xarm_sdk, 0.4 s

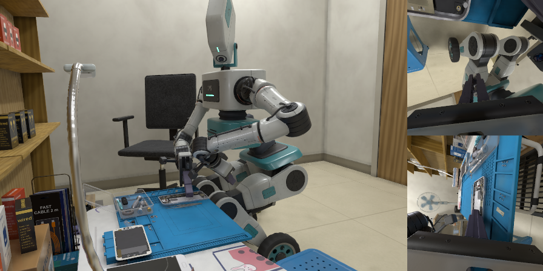R 356 325 18, 18 92 -35, -7 -34 -94, 0. L 164 242 15, -60 -48 -64, 40 -87 28, 9. Camera 631 1286 373, -32 -93 -16, -94 33 -3
right.set_servo_cartesian([356.4, 325.4, 18.4, -110.2, 0.1, -11.0])
right.set_gripper_position(0)
left.set_servo_cartesian([164.3, 241.8, 14.6, 156.2, 45.9, 6.9])
left.set_gripper_position(60)

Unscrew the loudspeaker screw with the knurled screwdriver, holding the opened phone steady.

right.set_servo_cartesian([356.5, 325.2, 16.6, -110.5, 0.3, -11.1])
left.set_servo_cartesian([172.9, 245.7, 26.1, 157.8, 43.5, 7.9])
left.set_gripper_position(3)
